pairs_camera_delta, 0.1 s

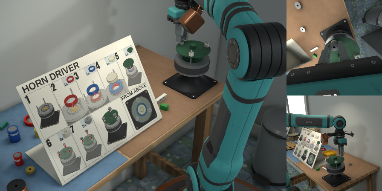R 145 -217 1410, 0 81 58, 84 -31 43, 23. Base. Camera 818, 0 -82 -58

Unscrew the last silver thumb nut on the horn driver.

position x=-1 y=-1 z=+1 rotation rx=-0.1 ry=-9.4 rz=-6.7 grip=-11 | base forward=+0 left=+0 turn_left=+0.0
